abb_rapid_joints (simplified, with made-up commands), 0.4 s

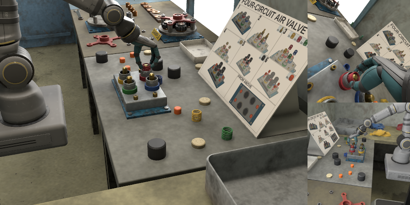R joints -7 -4 -4 126 2 20 -4, 461 34 90, 0 0 -100, 100 8 0, 22, tips 13 20 104, 20 55 105, 6 54 105. Torso joints 509. Base. Camera 201 -1030 562, 22 84 -49, 96 -27 -2
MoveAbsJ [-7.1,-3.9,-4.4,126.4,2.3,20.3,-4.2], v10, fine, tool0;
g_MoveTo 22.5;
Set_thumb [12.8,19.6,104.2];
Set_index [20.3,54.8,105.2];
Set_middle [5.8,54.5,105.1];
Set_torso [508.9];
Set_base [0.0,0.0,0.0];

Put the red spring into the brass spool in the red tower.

MoveAbsJ [-7.4,-4.0,-5.0,126.5,4.2,20.4,-6.9], v10, fine, tool0;
g_MoveTo 25.1;
Set_thumb [12.8,18.6,104.2];
Set_index [20.2,56.7,105.4];
Set_middle [5.8,56.2,105.4];
Set_base [0.1,0.1,0.0];
